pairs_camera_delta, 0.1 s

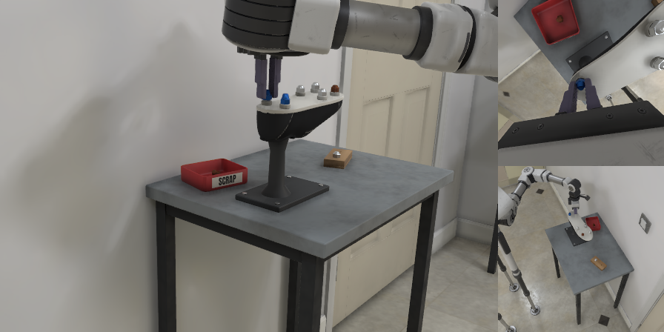R 35 -143 1105, -2 96 29, 86 -13 50, 16. Base. Camera 392, 3 -96 -28

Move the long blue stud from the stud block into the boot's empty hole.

position x=+0 y=-1 z=+0 rotation rx=-0.7 ry=+19.0 rz=+6.2 grip=-6 | base forward=+0 left=+0 turn_left=+0.0
